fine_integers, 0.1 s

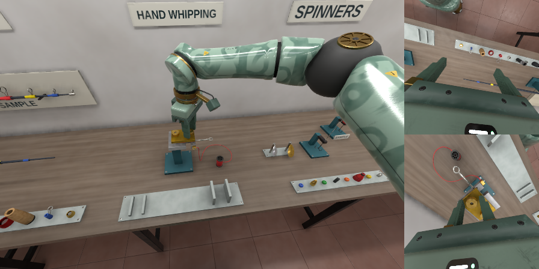R 544 -22 178, 0 0 -100, -86 51 0, 34. L 374 431 283, 0 0 -100, 0 100 0, 110. Base. Head -8 45. Camera 176 -11 524, 70 -10 -71, -14 -99 0
54426,-2245,17757,15602,-27236,-54,3424,37386,43065,28303,13,-31406,0,11000,0,0,0,-1409,7862

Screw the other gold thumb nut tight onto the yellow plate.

54479,-2224,17903,22207,-22164,-44,3424,37358,43048,28318,13,-31412,-3,11000,5,7,0,-1406,7861
